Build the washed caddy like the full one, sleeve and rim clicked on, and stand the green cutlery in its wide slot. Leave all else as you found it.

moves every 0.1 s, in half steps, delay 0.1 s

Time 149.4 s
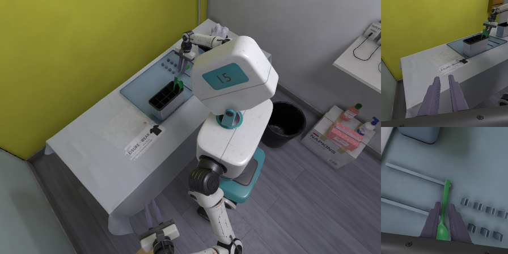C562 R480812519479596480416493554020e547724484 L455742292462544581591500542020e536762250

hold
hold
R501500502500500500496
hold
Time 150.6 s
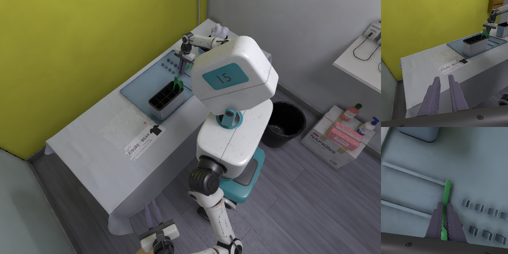C562 R480813519479596480416493554010e547725484 L455742292462544581591500542020e536762250

hold
hold
R500496500
R502480496501502497500e506478506
R507468489502504496500
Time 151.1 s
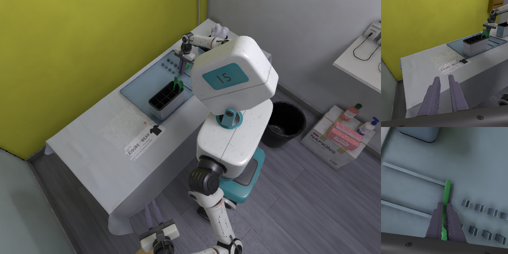C562 R480811519479596480416493555009e548723484 L455742292462544581591500542020e536763250

R516476473507510496500
R525496461508516495500
R521514466507514496500
R509524480
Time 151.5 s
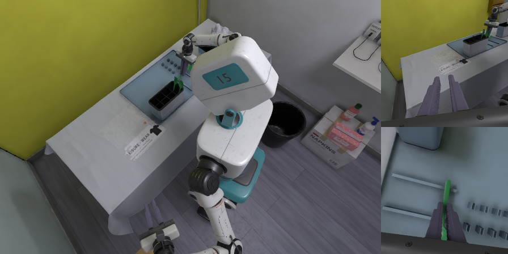C562 R484809512481597488422493562009e559717487 L456742292462544581591500542020e536763250

R502518492499502498500
hold
R502500499500500500500
hold
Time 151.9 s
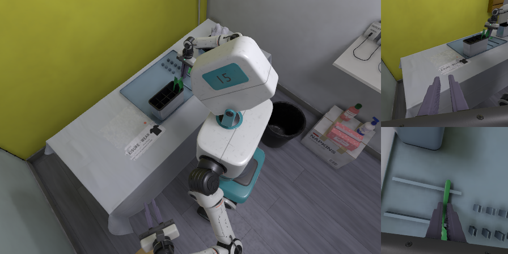C562 R484811511482598488422493562009e559718487 L455742292462544581591500542020e536763250

hold
R498500501500500500511
hold
hold
hold
